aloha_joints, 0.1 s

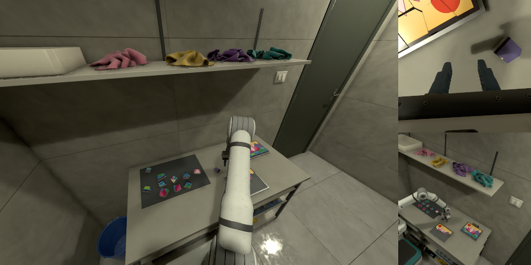R joints 36 55 85 0 40 -14, 559 -359 62, 0 0 -100, 37 93 0, 41. Torso joints 484. Base. Camera 5 115 824, 76 -32 -56, -39 -92 0
[0.624, 0.954, 1.490, 0.002, 0.699, -0.244, 0.37, 0.484, 0.000, 0.000, 0.000]

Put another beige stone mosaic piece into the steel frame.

[0.622, 0.954, 1.490, 0.000, 0.699, -0.240, 0.37, 0.484, 0.000, 0.000, 0.000]
